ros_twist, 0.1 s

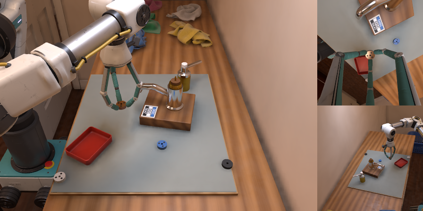R 486 -213 135, 0 0 -100, 39 -92 0, 25, tips 0 -18 199, 17 10 199, -17 10 199. Base. Camera 608 -860 654, -1 77 -63, 100 1 -1

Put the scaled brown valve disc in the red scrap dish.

twist: {linear: {x: -0.162, y: -0.091, z: -0.111}, angular: {x: 0.00, y: -0.01, z: 0.19}}
gripper: {position: 0.010}
thumb: {thumb_x: 0.000, thumb_y: 0.000, thumb_z: 0.000}
index: {index_x: 0.000, index_y: 0.000, index_z: 0.000}
middle: {middle_x: 0.000, middle_y: 0.000, middle_z: 0.000}
cmd_vel: {linear: {x: 0.000, y: 0.000}, angular: {z: 0.00}}
